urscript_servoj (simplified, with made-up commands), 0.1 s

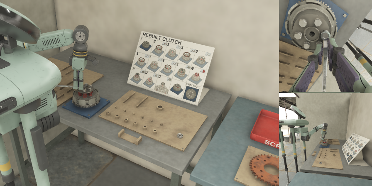R joints -84 109 62 123 53 108 6, 514 101 122, -15 1 -99, -81 -58 11, 10. Torso joints 585. Base. Camera -301 -855 856, 68 50 -53, 61 -79 3
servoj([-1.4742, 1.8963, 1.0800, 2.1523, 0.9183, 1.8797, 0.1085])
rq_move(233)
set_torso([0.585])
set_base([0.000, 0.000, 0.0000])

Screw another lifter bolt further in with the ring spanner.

servoj([-1.4241, 1.9000, 1.0833, 2.1473, 0.9872, 1.8997, 0.6306])
rq_move(255)
set_base([0.000, 0.000, -0.0005])
